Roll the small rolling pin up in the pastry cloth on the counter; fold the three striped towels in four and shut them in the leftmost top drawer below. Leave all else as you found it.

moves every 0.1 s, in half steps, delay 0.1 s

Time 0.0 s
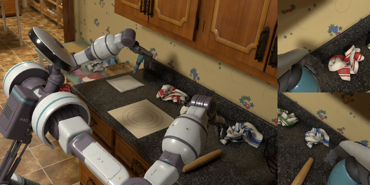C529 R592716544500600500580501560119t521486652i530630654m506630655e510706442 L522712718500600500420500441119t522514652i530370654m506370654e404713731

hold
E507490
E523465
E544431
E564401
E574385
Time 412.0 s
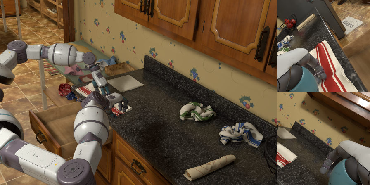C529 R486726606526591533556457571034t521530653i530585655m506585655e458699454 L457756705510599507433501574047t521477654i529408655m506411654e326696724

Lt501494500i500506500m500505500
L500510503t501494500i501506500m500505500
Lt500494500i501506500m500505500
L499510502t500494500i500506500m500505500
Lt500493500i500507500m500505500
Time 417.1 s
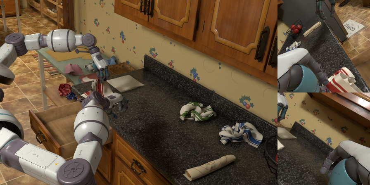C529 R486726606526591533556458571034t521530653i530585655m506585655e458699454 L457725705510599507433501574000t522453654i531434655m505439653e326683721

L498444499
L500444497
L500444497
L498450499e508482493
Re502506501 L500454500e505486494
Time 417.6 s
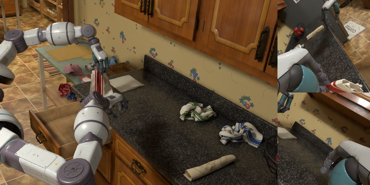C529 R486726606526591533556458571034t521530653i530585655m506585655e458699454 L456711704510599507433501574000t522453654i531434655m505439653e327676719

L499458502e505486494
L500466500e505486494
L501480498e504490495
L501492498e504496498
hold
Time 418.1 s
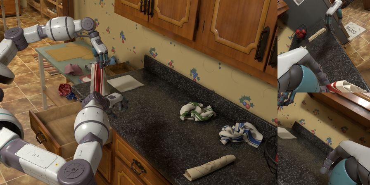C529 R486726606526591533556458571034t521530653i530585655m506585655e459699454 L456701704510599507433501574000t522453654i531434655m505439653e328673718

hold
hold
hold
hold
hold
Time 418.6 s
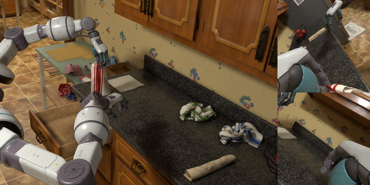C529 R486726606526591533556458571034t521530653i530585655m506585655e459699454 L456701704510599507433501574000t522453654i531434655m505439653e328673718

hold
hold
hold
hold
hold
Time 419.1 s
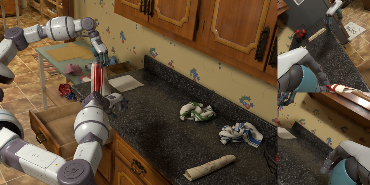C529 R486726606526591533556458571034t521530653i530585655m506585655e459699454 L456701704510599507433501574000t522453654i531434655m505439653e328673718

hold
hold
hold
hold
hold
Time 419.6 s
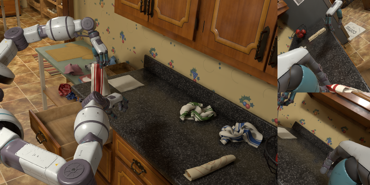C529 R486726606526591533556458571034t521530653i530585655m506585655e459699454 L456701704510599507433501574000t522453654i531434655m505439653e328673718

hold
hold
hold
hold
hold
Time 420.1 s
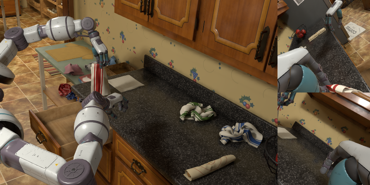C529 R486726606526591533556458571034t521530653i530585655m506585655e459699454 L456701704510599507433501574000t522453654i531434655m505439653e328673718

hold
hold
hold
hold
hold
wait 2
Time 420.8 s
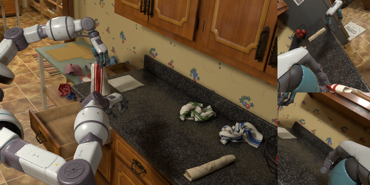C529 R486726606526591533556458571034t521530653i530585655m506585655e459699454 L456701704510599507433501574000t522453654i531434655m505439653e328673718

hold
hold
L496500489
L491500478
L490500470
L490498467
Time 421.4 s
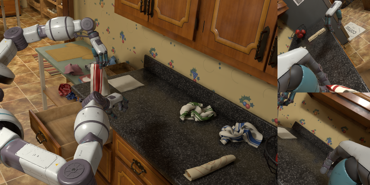C529 R486726606526591533556458571034t521530653i530585655m506585655e459699454 L456702703510599507433501574000t522453654i531434655m505439653e327673718

L488500466498502499500
L489500464
L487502463498502499500
L489502462
L487502460
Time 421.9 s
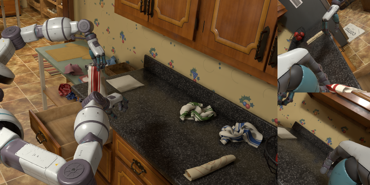C529 R486726606526591533556458571034t521530653i530585655m506585655e459699454 L453701694510599507434502575000t522453654i531434655m505439653e324672718

L487502458498502499500
L488502456
L488504456498502499500
L488504456498502499500
L486506455
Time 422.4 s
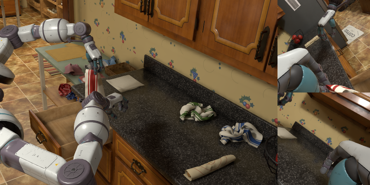C529 R486726606526591533556458571034t521530653i530585655m506585655e459699454 L449702682511599506435503576000t522453654i531434655m505439653e321670719

L487508450498502499500
L485510446e496504502
L485514444498502499500
L485516444498502499500
L486520445498504499500
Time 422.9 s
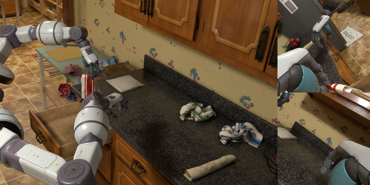C529 R486726606526591533556458571034t521530653i530585655m506585655e459699454 L446704671512599506436503576000t522453654i531434655m505439653e319670719

L488522446
L490526453498502499500
L493528462498502499500
L495532474498502499500
L499534482498502499500
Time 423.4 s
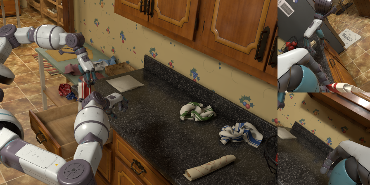C529 R486726606526591533556458571034t521530653i530585655m506585655e459699454 L443711657513599505438505578000t522453654i531434655m505439653e319670719

L500540487498502499500
L502546491
L500552493498502499500
L499554494
L501554496
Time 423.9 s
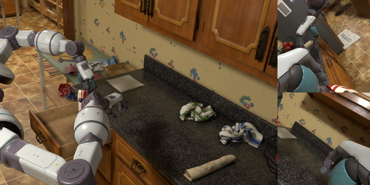C529 R486726606526591533556458571034t521530653i530585655m506585655e459699454 L443722653514599504439506579000t522453654i531434655m505439653e320673720

L501552496
L501548496e505522506
L502546497e504526508
L502542497e506520505
L501542498501502498500
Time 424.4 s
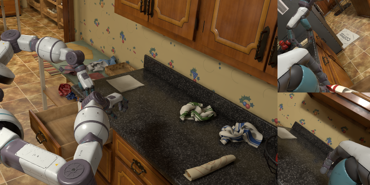C529 R486726606526591533556458571034t521530653i530585655m506585655e459699454 L443735652514599503439506579000t522453654i531434655m505439653e321679722

L502538497
L501538498
L501534498
L501534498
L501530498
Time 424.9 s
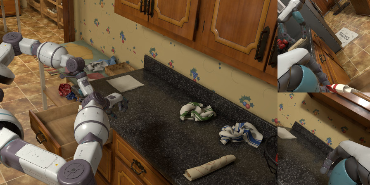C529 R486726606526591533556458571034t521530653i530585655m506585655e459699454 L444745652515599504440506579000t522453654i531434655m505439653e322682722

L500528497
L500516497
hold
hold
hold
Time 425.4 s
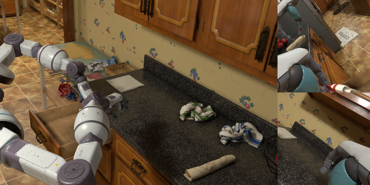C529 R486726606526591533556458571034t521530653i530585655m506585655e459699454 L444751651515599504440506579000t522453654i531434655m505439653e323684723

hold
hold
hold
L500498500
hold
hold
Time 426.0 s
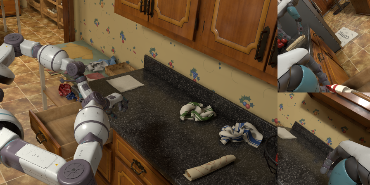C529 R486726606526591533556458571034t521530653i530585655m506585655e459699454 L444750651515599504440506579000t522453654i531434655m505439653e323684723

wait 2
L493498510
L487496518
L483496522
L483496522
L482496524
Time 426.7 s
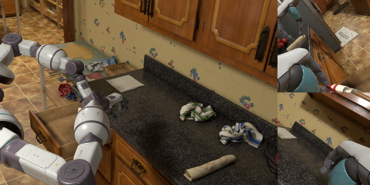C529 R486726606526591533556458571034t521530653i530585655m506585655e459699454 L442750653515599504440506579000t522453654i531434655m505439653e320685723

L482494524
L481494526
L480494527
L478496529
L478496529499500502500
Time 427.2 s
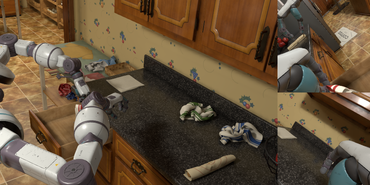C529 R486726606526591533556458571034t521530653i530585655m506585655e459699454 L437748660515599504440507579000t522453654i531434655m505439653e312686725

L478496529
L480496530e468514506
L477496530e472514504
L476496532e466514505
L475496534
